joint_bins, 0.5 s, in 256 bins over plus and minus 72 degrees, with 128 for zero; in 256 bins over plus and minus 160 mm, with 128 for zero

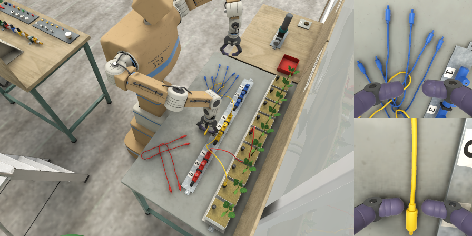R joints 87 -2 -119 59 -62 11 149, 446 -113 848, 0 0 -100, 100 9 0, 17, tips 0 -17 130, 0 16 130. L joints 121 49 -116 119 -77 12 -2, 359 329 1035, 7 0 -100, 94 35 7, 18, tips 0 17 130, 0 -17 131. Torso joints 560. Base. Camera 634 -775 2083, -27 45 -85, 86 51 0

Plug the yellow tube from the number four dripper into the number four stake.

128 129 128 129 128 128 128 7 128 131 128 128 124 128 128 128 128 128 128 128 128 37 128 128 128 128 128 128 128 128 128 128
